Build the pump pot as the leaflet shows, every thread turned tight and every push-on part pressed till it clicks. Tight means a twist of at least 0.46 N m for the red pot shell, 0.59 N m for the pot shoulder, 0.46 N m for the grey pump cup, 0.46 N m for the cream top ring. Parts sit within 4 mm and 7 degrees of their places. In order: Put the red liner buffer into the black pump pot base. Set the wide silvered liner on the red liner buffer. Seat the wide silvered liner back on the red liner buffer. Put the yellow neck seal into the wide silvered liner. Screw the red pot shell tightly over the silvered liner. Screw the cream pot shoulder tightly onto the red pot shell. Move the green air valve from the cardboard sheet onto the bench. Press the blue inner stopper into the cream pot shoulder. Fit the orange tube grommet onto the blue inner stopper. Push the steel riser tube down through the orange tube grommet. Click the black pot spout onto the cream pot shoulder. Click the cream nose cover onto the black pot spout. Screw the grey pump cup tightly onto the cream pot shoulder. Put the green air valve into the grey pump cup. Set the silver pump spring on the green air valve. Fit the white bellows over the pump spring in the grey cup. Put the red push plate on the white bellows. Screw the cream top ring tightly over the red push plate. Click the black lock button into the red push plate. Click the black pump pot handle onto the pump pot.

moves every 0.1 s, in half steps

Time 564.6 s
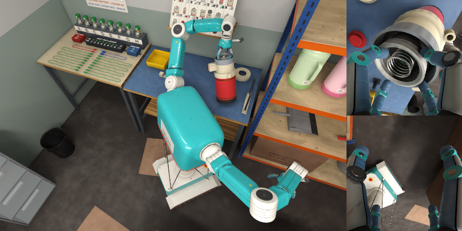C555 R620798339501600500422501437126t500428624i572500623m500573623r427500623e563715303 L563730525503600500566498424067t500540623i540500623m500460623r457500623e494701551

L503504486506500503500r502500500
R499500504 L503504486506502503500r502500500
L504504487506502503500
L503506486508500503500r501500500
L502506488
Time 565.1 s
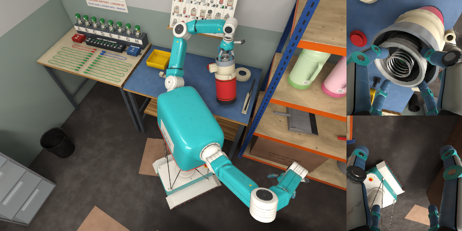C555 R620798339501600500422501437126t500428624i572500623m500573623r427500623e563715303 L564729522502600504566502425067t500541623i540500623m500460623r459500623e496699549

L502506488506502503500
L504506489506502503500
L504506487508502503500
L502506488508500503500
L502506490t500499501
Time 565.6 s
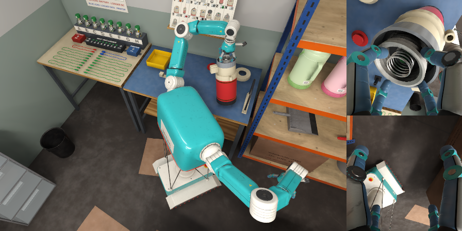C555 R620798339501600500422501437126t500428624i572500623m500573623r427500623e563715303 L565729518501600508566505425067t500541623i540500623m500460623r459500623e499698546

L501506492504500503500
L501506494504502503500
L501506496504502503500
L500508498
hold
hold
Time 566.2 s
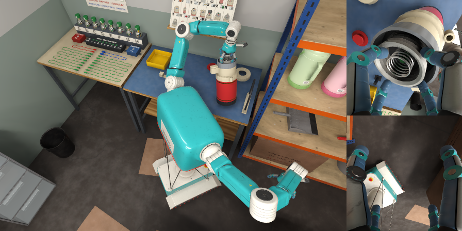C555 R620798339501600500422501437126t500428624i572500623m500573623r427500623e563715303 L566729517501600509565506425067t500541624i540500623m500460623r459500623e500697545

Lt500498500
L498506500504500503500
L498506498
L501504494504502503500
L501504492506502503500t500499500
L502506490
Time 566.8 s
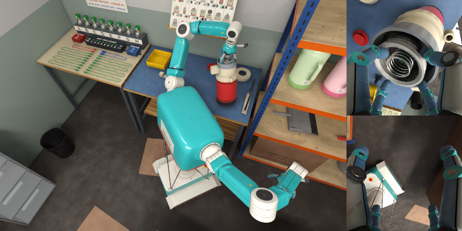C555 R620798339501600500422501437126t500428624i572500623m500573623r427500623e563715303 L566729515500599511565509425066t500540623i540500623m500460623r459500623e502696544

L502506488506500501500
L502506488506500501500
L502504488506502503500
L502506488506502503500
L502506488506500503500
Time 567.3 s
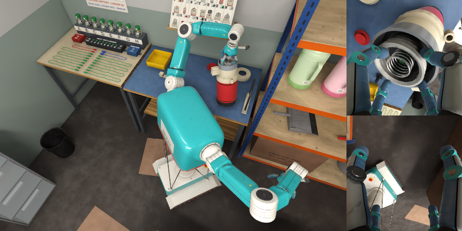C555 R620798339501600500422501437126t500428624i572500623m500573623r427500623e563715303 L567729512499599515565512425067t500540623i540500623m500460623r459500623e504695542

L500506488506500503500
L502506488506500503500
L502506488508502503500
L502506488
L500508488506500503500
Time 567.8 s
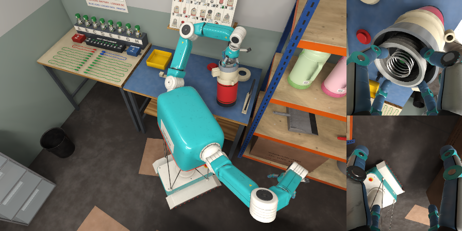C555 R620798339501600500422501437126t500428624i572500623m500573623r427500623e563715303 L568729508498598519565516426067t500540623i540500623m500460623r459500623e507693539

L500508488506500503500
L502508488506500503500
L502508488506502503500t500499500
L500506490506502503500
L499506494506500501500
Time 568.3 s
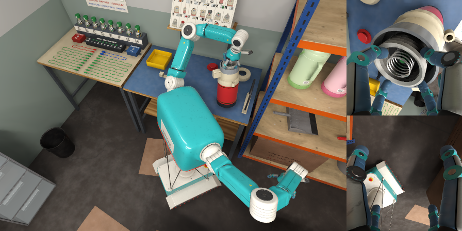C555 R620798339501600500422501437126t500428624i572500623m500573623r427500623e563715303 L569729505496597523565520426067t500540623i540500623m500460623r459500623e509692535

L499506496
L499506496504502503500
hold
hold
hold
hold
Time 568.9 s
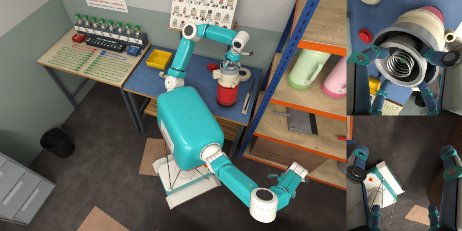C555 R620798339501600500422501437126t500428624i572500623m500573623r427500623e563715303 L570729503496597525565521427067t500541623i540500623m500460623r459500623e510691534

L498506500
L498506498502500502500
L501506496504500503500r501500500
L501506494
L501506492506500503500
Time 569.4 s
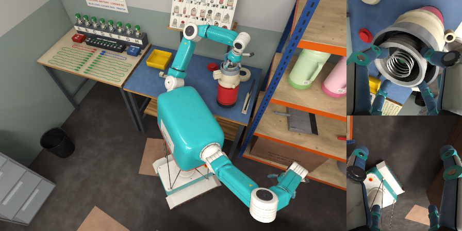C555 R620798339501600500422501437126t500428624i572500623m500573623r427500623e563715303 L570729502495596526565523427067t500541623i540500623m500460623r459500623e512691533

L502506490t500498500
L502506490506502503500
L502508490
L500508490506500501500
L499506492506500503500
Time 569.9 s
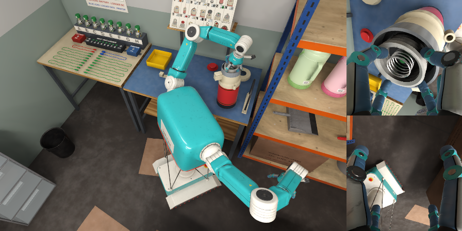C555 R620798339501600500422501437126t500428624i572500623m500573623r427500623e563715303 L571730499495595530564526428067t500540623i540500623m500460623r459500623e514690530

L501506492506500503500
L501508492504500503500r501500499
L501508492504502503500
L499508494504502503500
L499506494506500503500
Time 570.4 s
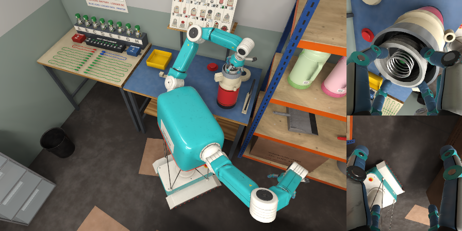C555 R620798339501600500422501437126t500428624i572500623m500573623r427500623e563715303 L572730496493594533564529429067t500540623i540500623m500460623r459500623e517690527

L499506494t500498500r502500500
L501508496
L499506496504500503500
L499506496
L498506498
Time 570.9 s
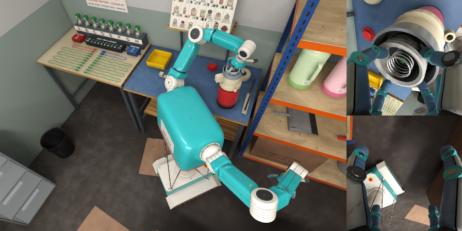C555 R620798339501600500422501437126t500428624i572500623m500573623r427500623e563715303 L573731494492593535564532430067t500540623i540500623m500460623r460500623e518689524

L498506500502502500500
L498506500504502501500t500497500
L498504498r502500501
hold
hold
hold
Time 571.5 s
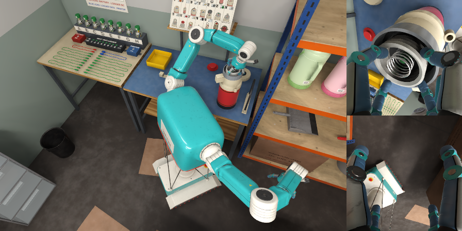C555 R620798339501600500422501437126t500428624i572500623m500573623r427500623e563715303 L573731493492593536564532430067t500540623i540500623m500460623r460500624e519689523

hold
L498504500
L498504500502500502500t500498500
L498504498r502500499
hold
L496504497502502500500
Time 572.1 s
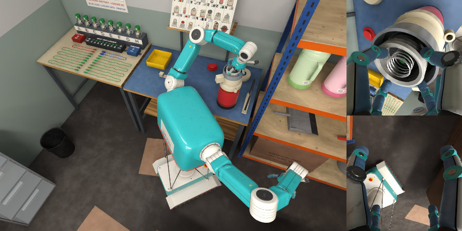C555 R620798339501600500422501437126t500428624i572500623m500573623r427500623e563715303 L574731493492593537564533430067t500540623i540500623m500460623r460500623e520689522

L496504497
L498506498504500501500
L498504498
L496504497
hold
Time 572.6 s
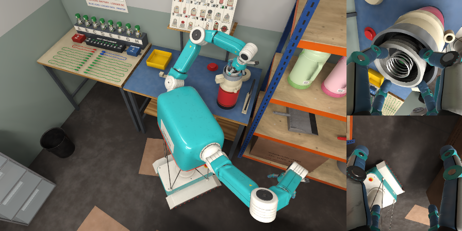C555 R620798339501600500422501437126t500428624i572500623m500573623r427500623e563715303 L574731492492592538564534431065t500538623i540500623m500460623r460500623e520689521

L496504497t500501500
hold
Lt500502500
hold
Lt500503501
Lt500504501
hold
L498502500e514492468
L498500500t500505501e509488463
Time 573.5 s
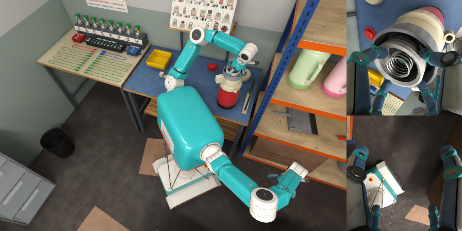C555 R620798339501600500422501437126t500428624i572500623m500573623r427500623e563715303 L574731492491592538564535431065t500538623i540500623m500460623r460500623e520688521

L496496499e509488463
L498494500t500505500r501500501e511490463
L498494498
L499494496r499500500
L499492494
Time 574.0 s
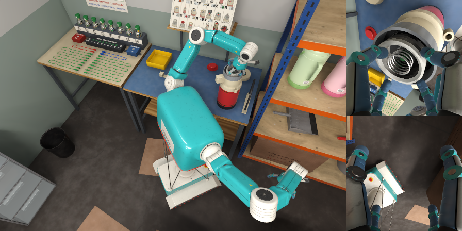C555 R620798339501600500422501437126t500428624i572500623m500573623r427500623e563715303 L574729491491592539563535431068t500541623i540500623m500460623r460500623e519687518

L499490492
L499492494t500502500
L498492498t500499500
L498490498t500498500
L498490498t500497500
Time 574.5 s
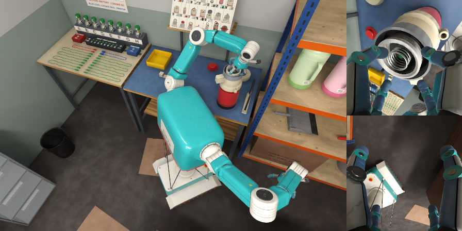C555 R620798339501600500422501437126t500428624i572500623m500573623r427500623e563715303 L575726489491592538563535431068t500542623i540500623m500460623r460500623e520686516

L498490498
L498492500
L498492500
L498492502
hold
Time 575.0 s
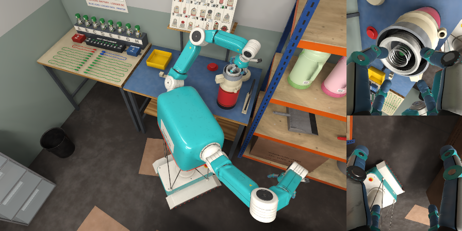C555 R620798339501600500422501437126t500428624i572500623m500573623r427500623e563715303 L575723488491592539563535431067t500540623i540500623m500460623r460500623e520686515

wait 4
L495502503
hold
hold
hold
L478488518495484493500t500502500i502500500m500498500r498500500
L456474539488466486500
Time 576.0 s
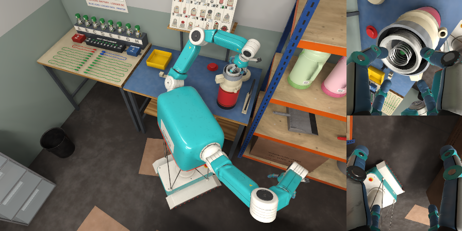C555 R620799339501600500422501437126t500428624i572500623m500573623r427500623e563715303 L573722490491592537567533433067t500540623i540500623m500460623r460500623e518685517

L433478565483454481500
L420496583482450478500e414498568
L416522592483456483500e409512575
L422542595486464489500e420528573
L434562594487472494500e433540567
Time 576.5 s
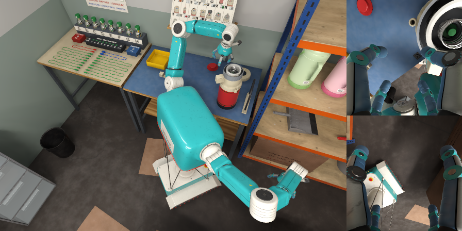C555 R620798339501600500422501437126t500428624i572500623m500573623r427500623e563715303 L554724511496598519592511463070t500542623i542500623m500458623r458500623e493689539

L445578590489476494500e440546560
L456592584493478495500
L470600576492480497500
L485608569492482497500
L495614562492484497500
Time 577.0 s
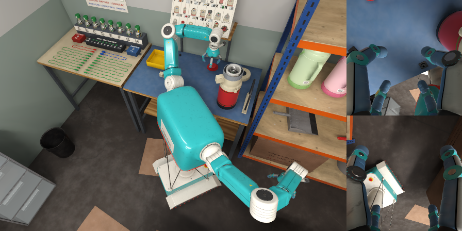C555 R620798339501600500422501437126t500428624i572500623m500573623r427500623e563715303 L545749532498599510598504482070t500542623i542500623m500458623r458500623e477707556

L500616557494484497500e499528516
L507618552494484497500
L512618547494486497500
L514620543494486497500
L517616540494486497500
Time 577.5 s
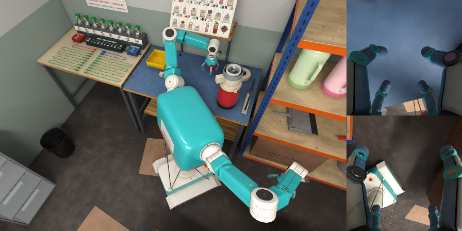C555 R620798339501600500422501437126t500428624i572500623m500573623r427500623e563715303 L547781546498600504600502496070t500542623i542500623m500458623r458500623e477717562

L516608533494486497500e543524512
L512586523494490497500e537524511
L506562513496492497500e527516507
L503532507
hold
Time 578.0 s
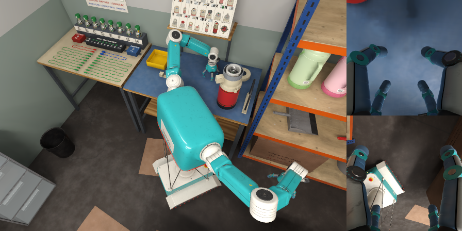C555 R620798339501600500422501437126t500428624i572500623m500573623r427500623e563715303 L551801551500600500600500504070t500542623i542500623m500458623r458500623e482723565

hold
hold
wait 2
L500500502
L502500502
hold
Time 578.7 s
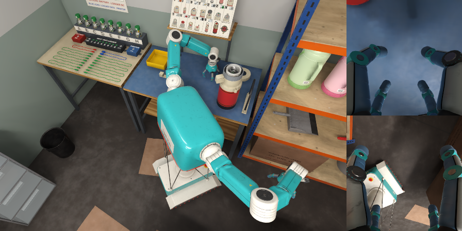C555 R620798339501600500422501437126t500428624i572500623m500573623r427500623e563715303 L551801551500600500600500504070t500542623i542500623m500458623r458500623e482723565

hold
hold
hold
Le508510503
Le505520507
Le505522507
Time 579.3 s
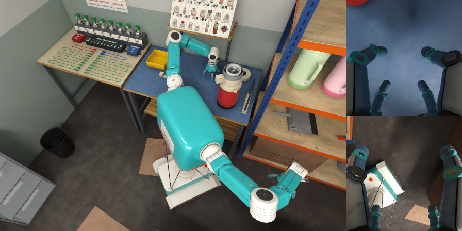C555 R620798339501600500422501437126t500428624i572500623m500573623r427500623e563715303 L551801551500600500600500504070t500542623i542500623m500458623r458500623e482726566

Le505520507
Le505520507
Le507516505
Le509520506
Le509522506
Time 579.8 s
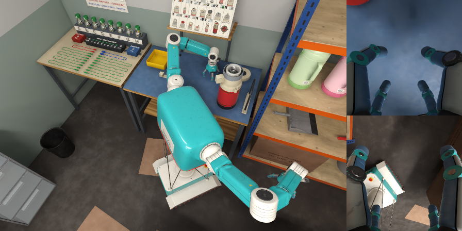C555 R620798339501600500422501437126t500428624i572500623m500573623r427500623e563715303 L551801551500600500600500504070t500542623i542500623m500458623r458500623e480732568

Le509522506
Le509522506
Le511518504
hold
hold
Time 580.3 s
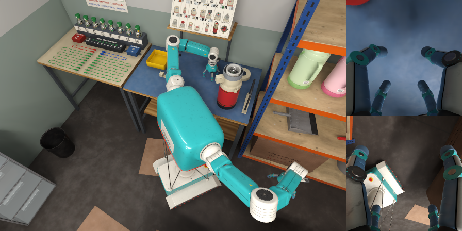C555 R620798339501600500422501437126t500428624i572500623m500573623r427500623e563715303 L551801551500600500600500504070t500542623i542500623m500458623r458500623e479737569

hold
L505502529
L512502555
L514502568
L515502572
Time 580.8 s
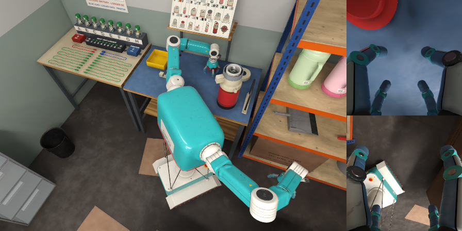C555 R620798339501600500422501437126t500428624i572500623m500573623r427500623e563715303 L554801562500600500600500505070t500542623i542500623m500458623r458500623e480738569

L515502574
L517502574
L517502576
L515502574
L514502566
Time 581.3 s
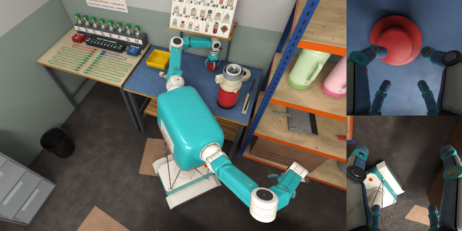C555 R620798339501600500422501437126t500428624i572500623m500573623r427500623e563715303 L558801582500600499600500505070t500542623i542500623m500458623r458500623e486741569

L513502553
L506502534
hold
hold
hold
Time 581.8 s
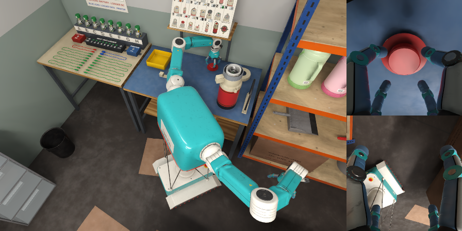C555 R620798339501600500422501437126t500428624i572500623m500573623r427500623e563715303 L560801588500600499600500505070t500542623i542500623m500458623r458500623e489743569

L500516502502506500500
L500530502500512500500t500497500i497500500m500503500r503500500
L500534502500514500500t500495499i493500499m500507499r507500499
L500532502500512498500t500498500i498500500m500502500r502500500
L500520502t500493499i491500499m500509499r509500499
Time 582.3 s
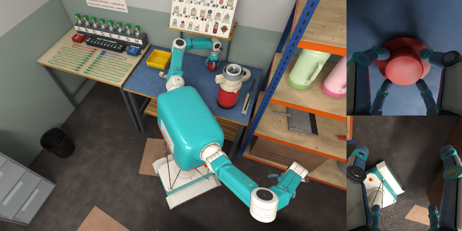C555 R620798339501600500422501437126t500428624i572500623m500573623r427500623e563715303 L560808588500600500600500495063t500539623i538500623m500462623r462500623e489745570

Lt500501500i502500500m500499500r499500500
Lm500498500
L498502502t500497501i497500501m500503501r503500501
Lt500496500i496500500m500505500
Lt500495500m500505500
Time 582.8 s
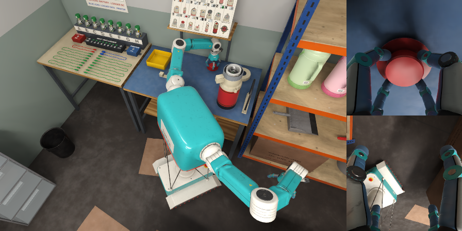C555 R620798339501600500422501437126t500428624i572500623m500573623r427500623e563715303 L560808588500600500600500495056t500535623i535500623m500466623r466500623e489745570

Lt500495500i495500500m500506500r505500500
Lt500494499i491500498m500509498r509500498
Lt500487496i481500494m500519494r519500494
Lt500482493i474500490m500526489r526500489
hold
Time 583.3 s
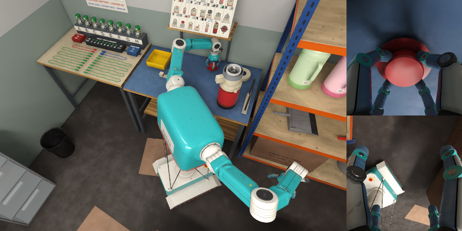C555 R620798339501600500422501437126t500428624i572500623m500573623r427500623e563715303 L560808588500600500600500495051t500533623i533500623m500468623r468500623e489745570

hold
L497492491
L494484479
L489488461
L484498444
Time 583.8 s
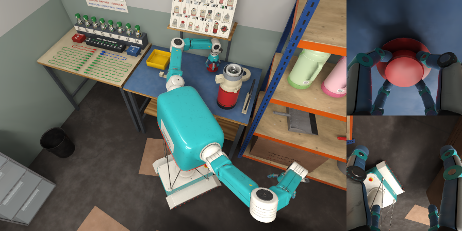C555 R620798339501600500422501437126t500428624i572500623m500573623r427500623e563715303 L558806581500600501600500495051t500533623i533500623m500468623r468500623e487743570

L483502436
L481502436498500502500
L481502436
L483502436
L483502436
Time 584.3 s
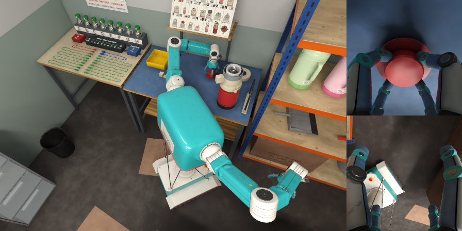C555 R620798339501600500422501437126t500428624i572500623m500573623r427500623e563715303 L554806563500600500600500495051t500533623i533500623m500468623r468500623e481741569

L483502438
L483500446
L488500455
L492502474
hold
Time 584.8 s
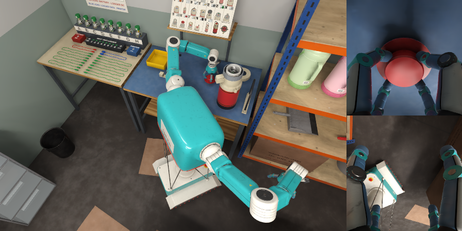C555 R620798339501600500422501437126t500428624i572500623m500573623r427500623e563715303 L551805551500600500600500495051t500533623i533500623m500468623r468500623e480740569

hold
hold
hold
hold
R499488504e499498494 L500490502e512500502
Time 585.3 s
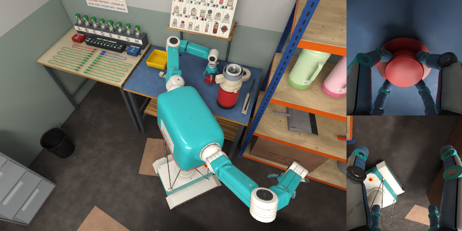C555 R620798339501600500422501437126t500428624i572500623m500573623r427500623e563715303 L551805551500600500600500495051t500533623i533500623m500468623r468500623e480740569

R499472504e498488489 L500472500500502500500e509500504
R497460504500500498500e498482487 L498462500e508500503
R498462502e501482486 L498464502e510500502
R499470504e505490485 L499472504e512502502
Re506500489 Le514514503
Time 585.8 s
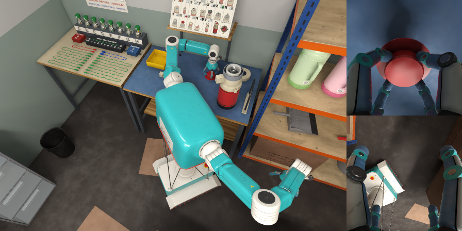C555 R620789339501600501422501437126t500428624i572500623m500573623r427500623e563710300 L551796551500600500600500494051t500533623i533500623m500468623r468500623e479739570

R499500504500500502500
R499502504
hold
hold
L492476488
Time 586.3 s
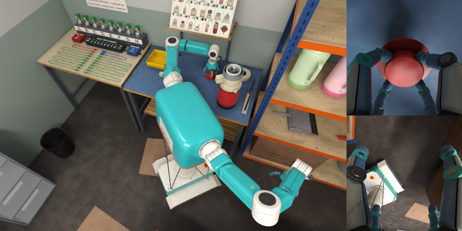C555 R620789339501600500422501437126t500428624i572500623m500573623r427500623e563711299 L551796551500600500600500494051t500533623i533500623m500468623r468500623e479741570

L486446475500502500500
L482418462500504500500
L478402453500506500500
L479392449500508500500
L479390447500510500500
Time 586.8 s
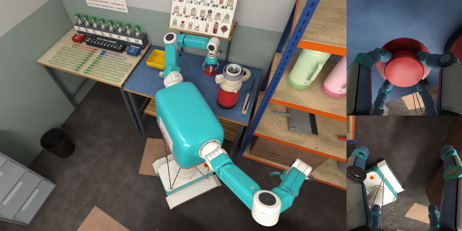C555 R620789339501600500422501437126t500428624i572500623m500573623r427500623e563711299 L546770539500600501599500489051t500533623i533500623m500468623r468500623e478732569

L480390443500512502500
L482392442498514502500e559454488
L486394441498514500500e561432479
L489394435498514500500e566426473
L497400428498518500500e574420465
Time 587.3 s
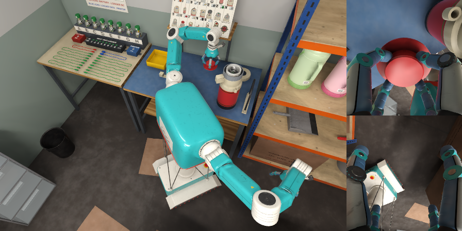C555 R620789339501600500422501437126t500428624i572500623m500573623r427500623e563711300 L543740521500600500597500476051t500533623i533500623m500468623r468500623e486718565

L506404424500520500500e576410453
L519408420500524500500e580402439
L533412419498528500500e584406428
L558422425498536500500e587410414
L580438439498544500500e582418405
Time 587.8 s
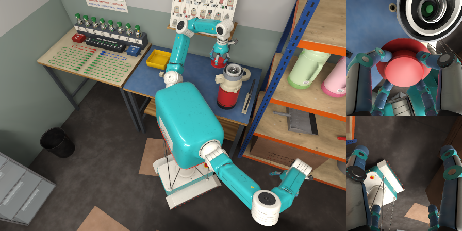C555 R620789339501600500422501437126t500428624i572500623m500573623r427500623e563711300 L553717499499600500586501449051t500533623i533500623m500468623r468500623e502696551

L596458463498548498500e578434406
L600478486498550498500e574456416
L579502500498546498500e564482438
L550520505500536498500
L521520506500518498500
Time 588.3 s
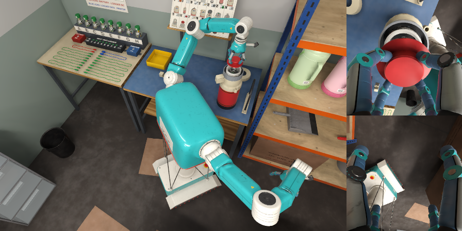C555 R620789339501600500422501437126t500428624i572500623m500573623r427500623e563711300 L573715496499600500560501420051t500533623i533500623m500468623r468500623e515689538

L504508503498506498500
hold
Lm501524490
Lm501524490
Lm501524490
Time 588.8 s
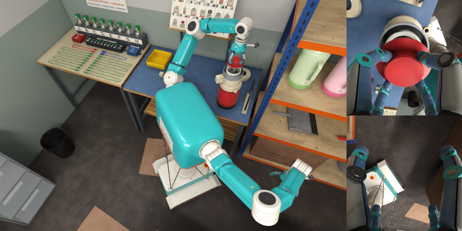C555 R620789339501600500422501437126t500428624i572500623m500573623r427500623e563711300 L574715496500600500559500420051t500533623i533500623m500468623r468500623e516690538

L495502503m501524490
Lm501524490
Lm501524490
Lm501524490
Lm501524490
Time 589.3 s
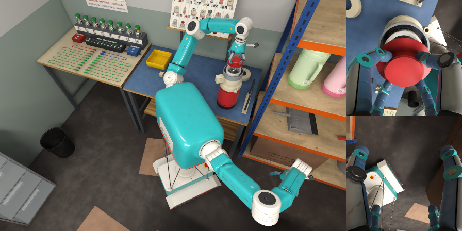C555 R620789339501600500422501437126t500428624i572500623m500573623r427500623e563711300 L573715496500600500560500420051t500533623i533500623m500468623r468500623e516690538

Lm501524490
L498504502m501524490
L498508502m501524490
L497512504m501524490
L497512504m501524490
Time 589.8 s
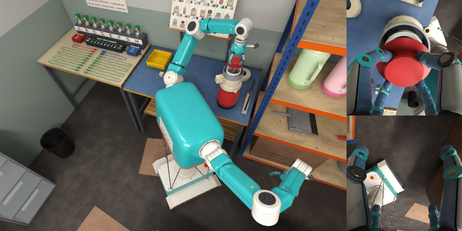C555 R620789339501600500422501437126t500428624i572500623m500573623r427500623e563711300 L573717496500600500560500420051t500533623i533500623m500468623r468500623e516690539

L498512502m501524490
L498512502m501524490
L497512504m501524490
L497512504m501524490
L498512502m501524490
